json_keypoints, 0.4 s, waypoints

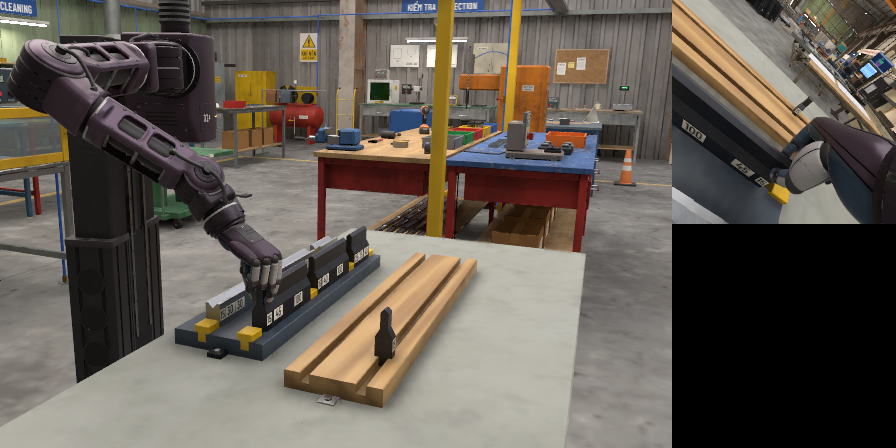R 337 -461 79, 2 -1 -100, 95 -31 2, 2, tips 13 28 104, 13 48 105, 6 38 52, -8 36 47, -19 35 43. Base. Camera 542 -1367 404, -10 97 -22, 99 11 2
{"arm": {"points": [333.9, -460.6, 198.6, 326.3, -457.9, 78.4, 347.3, -464.7, 79.0], "thumb": [12.8, 28.4, 103.8], "index": [13.4, 48.0, 105.1], "middle": [5.8, 38.3, 52.3], "ring": [-8.4, 36.0, 46.8], "little": [-18.5, 35.3, 42.6]}, "base": [0.0, 0.0, 0.000]}

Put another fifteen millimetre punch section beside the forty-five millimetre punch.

{"arm": {"points": [334.5, -461.7, 198.4, 324.7, -458.3, 78.1, 349.8, -466.4, 78.8], "thumb": [12.9, 24.8, 104.1], "index": [13.3, 51.6, 105.3], "middle": [5.8, 38.2, 52.2], "ring": [-8.5, 35.3, 47.2], "little": [-18.2, 35.3, 42.6]}, "base": [-0.2, 0.0, 0.000]}
